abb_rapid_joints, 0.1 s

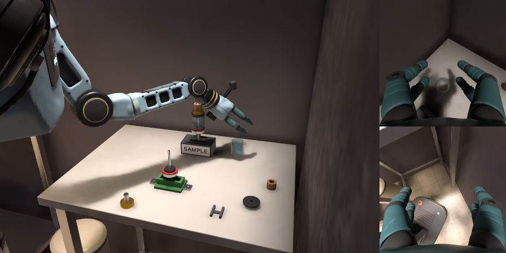R joints -41 14 -2 104 47 -33 45, 280 -193 818, 49 38 -78, 46 -88 -14, 112, tips 19 -66 131, 19 66 131, -19 66 131, -19 -66 131. L joints 17 -2 10 78 8 -47 73, 648 269 977, 76 -4 -65, -5 -100 0, 54, tips 19 35 131, 19 -36 131, -19 -35 131, -19 35 131. Torso joints 889. Base. Camera 139 -546 1401, 34 84 -42, 93 -38 -2
T_ROB_R: MoveAbsJ [-41.1,13.7,-2.3,103.7,46.8,-33.0,44.9], vmax, fine, tool0;
T_ROB_R: g_MoveTo 111.7;
T_ROB_R: Set_thumb [18.6,-65.8,131.2];
T_ROB_R: Set_index [18.6,65.7,131.2];
T_ROB_R: Set_middle [-18.6,65.7,131.2];
T_ROB_R: Set_ring [-18.6,-65.7,131.2];
T_ROB_L: MoveAbsJ [17.4,-2.2,10.1,77.9,7.7,-46.8,73.2], vmax, fine, tool0;
T_ROB_L: g_MoveTo 54.4;
T_ROB_L: Set_thumb [18.6,35.1,131.4];
T_ROB_L: Set_index [18.6,-35.5,130.9];
T_ROB_L: Set_middle [-18.6,-35.3,130.8];
T_ROB_L: Set_ring [-18.6,35.2,131.3];
Set_torso [888.9];
Set_base [0.0,0.0,0.0];

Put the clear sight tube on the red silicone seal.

T_ROB_R: MoveAbsJ [-41.1,13.7,-2.4,103.7,46.9,-33.0,44.9], vmax, fine, tool0;
T_ROB_L: MoveAbsJ [18.0,-3.2,10.6,72.7,4.8,-42.7,74.7], vmax, fine, tool0;
T_ROB_L: g_MoveTo 54.7;
T_ROB_L: Set_thumb [18.6,34.5,131.4];
T_ROB_L: Set_index [18.6,-35.8,131.0];
T_ROB_L: Set_middle [-18.6,-35.4,130.7];
T_ROB_L: Set_ring [-18.6,35.1,131.1];
Set_base [0.1,-0.1,0.0];
